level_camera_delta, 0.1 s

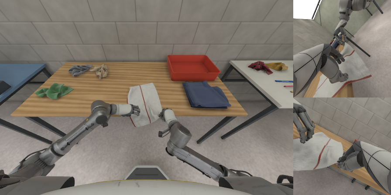R 103 593 346, -19 89 41, -1 -42 91, 0, tips 18 47 134, 26 55 136, 9 54 136, -11 51 132. L -91 588 357, 30 91 30, -94 33 -8, 43, tips 14 -21 134, 25 -80 136, 7 -81 135, -12 -81 132. Base. Head 0 49. Camera 623, 0 75 66, 100 0 0

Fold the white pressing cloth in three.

R500500500500500500500t505535482i493477489m496487493 L497492500499496499499t500500500i500499500m500500500r500499500 B500500500
